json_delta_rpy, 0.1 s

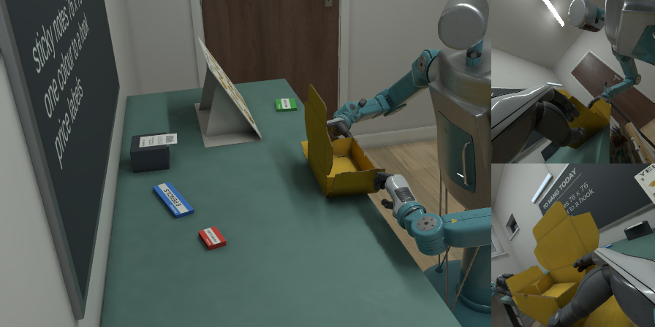R 484 -93 871, -3 97 -25, 95 10 28, 96, tips 15 -10 123, 21 105 124, 4 106 125. L 471 224 879, 11 -81 -57, -7 57 -82, 23, tips 15 -28 124, 21 -66 125, 4 -66 125. Base. Camera 940 1329 1582, -11 -88 -46, -99 15 -6

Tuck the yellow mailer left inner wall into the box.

{"right": {"grip": 0.88}, "left": {"position": {"x": 1.6, "y": 0.0, "z": -0.3}, "grip": 0.25}}
